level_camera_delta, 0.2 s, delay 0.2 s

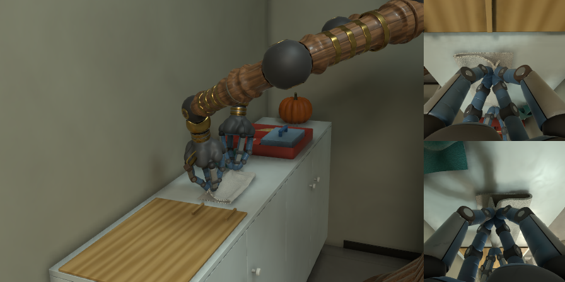R 58 580 1593, -12 96 -25, 35 -20 -92, 0, tips 0 -13 179, 14 3 179, 1 7 182, -9 -2 181. L -26 579 1412, 12 96 25, -93 20 -31, 4, tips 0 13 179, 14 -2 180, 2 -11 181, -5 1 181. Base. Camera 1391, -1 29 96, 100 4 0

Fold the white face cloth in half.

R499504500500500500499t500517490i475497485m499473483r526502482 L498502500500500501496t500482490i473502483m498528481r527500483 B500500500
